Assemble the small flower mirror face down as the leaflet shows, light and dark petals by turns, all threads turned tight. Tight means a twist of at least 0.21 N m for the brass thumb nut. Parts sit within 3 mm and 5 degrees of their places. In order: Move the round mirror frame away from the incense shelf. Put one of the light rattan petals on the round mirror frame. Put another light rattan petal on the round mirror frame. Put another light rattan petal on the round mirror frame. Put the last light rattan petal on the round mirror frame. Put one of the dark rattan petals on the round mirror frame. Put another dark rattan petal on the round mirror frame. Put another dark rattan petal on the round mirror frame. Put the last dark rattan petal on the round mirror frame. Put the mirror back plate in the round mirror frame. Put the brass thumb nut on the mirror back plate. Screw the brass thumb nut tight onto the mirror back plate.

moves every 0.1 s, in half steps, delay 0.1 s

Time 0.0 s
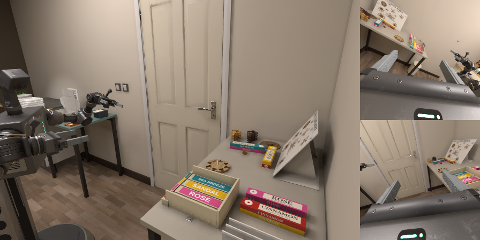C518 R400568429569507572572496431110e333614350 L385572581572507431438462431110e295613645

hold
R500496500 L500496500
R500490500e500490500 L500490500e500490500
R500480500e500482500 L500482500e500482500
R500472500e499472501 L500472500e499472499
R499464499e499464501 L499462499e500462500
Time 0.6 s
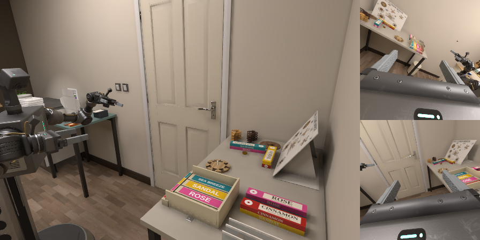C518 R400566429569507572572496431110e333612350 L385570581572507431438462431110e295611645

R500454500e500456500 L500454500e500454500
R500446500e503446497 L499446501e501448501
R500444500e504444498 L499444501e504448501
R499448501e503448497 L500448500e503450500
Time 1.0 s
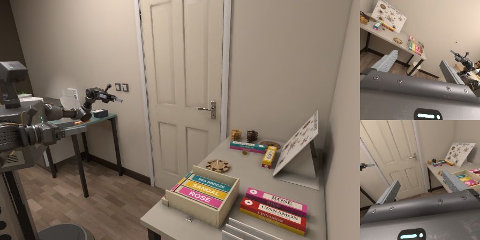C518 R400557429569507572572496431110e334603350 L385561581572507431438462431110e296602645

R499452501e501454499 L500452500e500454500
R500456500e500456500 L500456500e500454500
R500454500e500456500 L500454500e500454500
R500452500e500454500 L500454500e500454500
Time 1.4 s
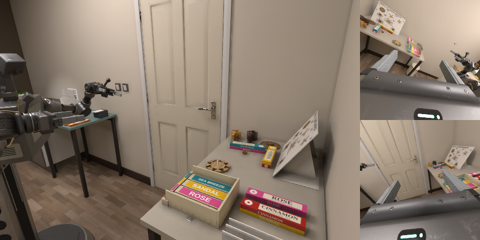C518 R400547429569507572572496431110e334593349 L385551582572507431438462431110e296592645

R500456500e499456501 L500456500e499456499
R500454500e499454501 L500454500e499454499
R500454500e499454501 L499454499e500452500
R500450500e500450500 L499450499e500450500
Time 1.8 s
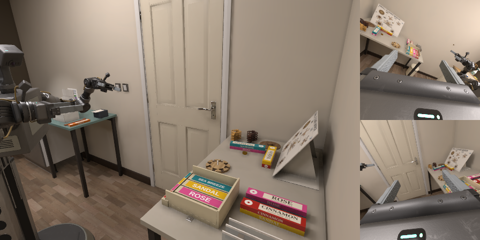C518 R400538429569507572572496431110e334584349 L385542582572507431438462431110e296583645

R499452499e500452500 L500450500e500450500
R499450499e500452500 L500450500e500450500
R500452500e500452500 L499452501e500452500
R500452500e500452500 L499452501e500454500
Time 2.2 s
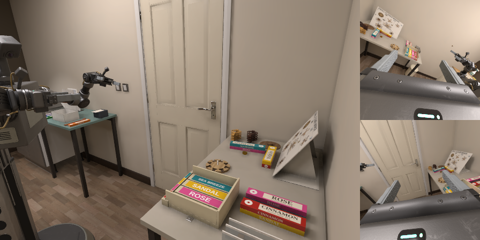C518 R400528429569507572572496431110e334574349 L385532581572507431438462431110e296573645

R500454500e500454500 L500454500e500454500
R500454500e500454500 L500454500e500454500
R500454500e500454500 L500454500e500454500
R499454501e500454500 L500454500e500454500
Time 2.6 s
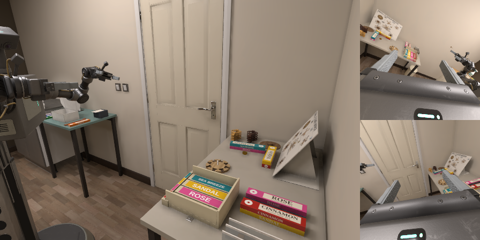C518 R400519429569507572572496431110e334565349 L385523581572507431438462431110e296564645

R499452501e500452500 L500452500e500452500
R500454500e500454500 L500454500e500454500
R500456500e500456500 L500456500e500456500
R500458500e499458501 L500458500e499458499
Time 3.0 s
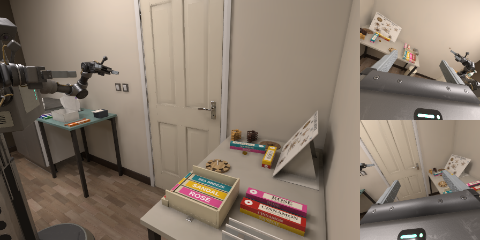C518 R400510429569507572572496431110e334555349 L385513581572507431438462431110e296555645

R500464500e496464502 L500464500e496460499
R500472500e495472503 L500472500e493468499
R500482500e496482502 L500482500
hold
